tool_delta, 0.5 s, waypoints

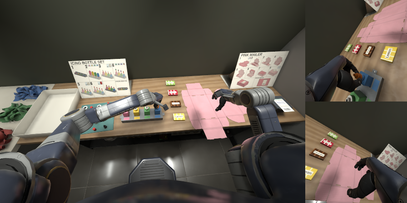R 371 495 334, 0 100 0, 18 0 98, 68, tips 15 5 125, 24 88 125, 6 89 125, -10 41 66, -21 39 60. L 33 582 373, 0 100 0, -52 0 -86, 6, tips 16 -32 124, 16 -60 125, 7 -46 63, -10 -43 56, -22 -42 51. Base. Camera 711, 0 82 57, 100 0 0

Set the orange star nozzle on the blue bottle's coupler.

R500500500500500500499t500500500i500500500m500500500r500500500l500500500 L500500493500500500510t500508500i500491500m500500502r500501502l500501501 B500500500
